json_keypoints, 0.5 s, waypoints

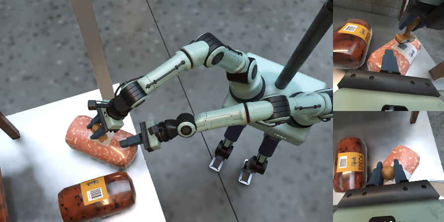R 481 -527 1164, 50 -46 -74, -68 -73 0, 29. L 462 -427 1113, 59 -76 -29, -79 -61 0, 0. Camera 785 -131 2323, -38 -17 -91, -43 90 2
{"right": {"points": [421.5, -471.8, 1251.9, 497.8, -509.0, 1163.7, 464.6, -545.0, 1163.6]}, "left": {"points": [391.4, -336.4, 1147.0, 453.9, -433.5, 1112.8, 469.7, -421.2, 1112.7]}}

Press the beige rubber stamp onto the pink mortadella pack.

{"right": {"points": [423.4, -470.9, 1226.0, 490.0, -518.6, 1137.7, 476.2, -533.5, 1137.7]}, "left": {"points": [391.8, -337.4, 1140.3, 454.0, -433.4, 1102.8, 469.8, -421.1, 1102.8]}}
